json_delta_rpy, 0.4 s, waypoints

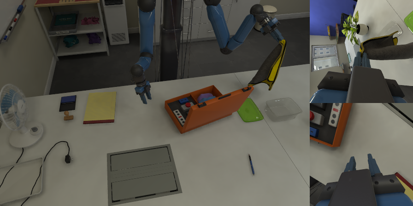R 487 -285 159, 22 22 -95, 71 -70 0, 39. L 423 545 481, 70 50 -51, -41 -29 -86, 6. Base. Camera 1446 -389 1182, -67 11 -74, 16 99 0

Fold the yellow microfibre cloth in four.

{"right": {"position": {"x": 0.5, "y": -0.2, "z": 0.5}, "rotation": {"roll": 0.2, "pitch": -0.1, "yaw": -0.5}}, "left": {"position": {"x": -0.4, "y": 0.2, "z": -0.7}, "rotation": {"roll": 0.1, "pitch": -0.1, "yaw": 0.0}, "grip": 0.08}, "base": {"forward": 0.0, "left": -0.8, "turn_left": 0.0}}
